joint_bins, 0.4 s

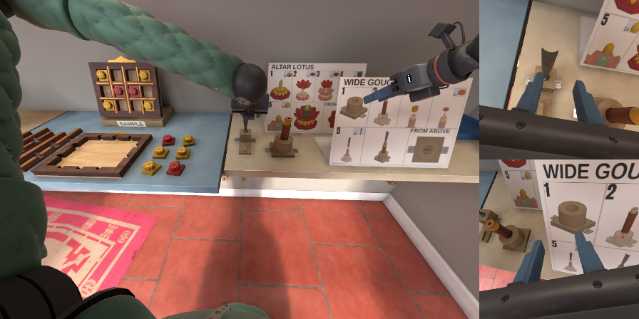R joints -24 112 41 131 -89 47 35, 658 -288 242, 64 34 -69, 47 -88 0, 44. L joints 129 35 -119 130 -117 72 105, 688 70 149, 72 4 -69, 7 -100 1, 42. Torso joints 444. Base. Camera 142 12 411, 74 13 -66, 18 -98 0

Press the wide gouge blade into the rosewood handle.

128 128 128 128 128 128 128 101 129 130 126 125 136 132 129 97 128 128 128 128
